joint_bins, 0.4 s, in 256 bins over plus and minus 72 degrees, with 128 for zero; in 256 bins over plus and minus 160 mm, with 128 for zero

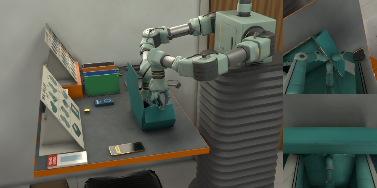R joints 80 17 -105 89 -125 85 81, 496 -51 -4, 1 0 -100, -86 51 -1, 14, tips 0 -16 127, 13 7 127, -13 7 127. L joints 87 26 -94 99 -134 114 124, 494 129 112, 1 14 -99, 2 99 14, 12, tips 0 15 132, 11 -7 132, -11 -7 132. Torso joints 420. Base. Camera 993 1624 887, -24 -88 -40, -96 28 -3

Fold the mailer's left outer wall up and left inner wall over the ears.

128 128 128 128 128 128 128 50 128 128 128 128 128 128 128 128 128 128 130 129 129 129 127 127 40 128 133 129 131 126 128 125 126 128 128 128 128 128
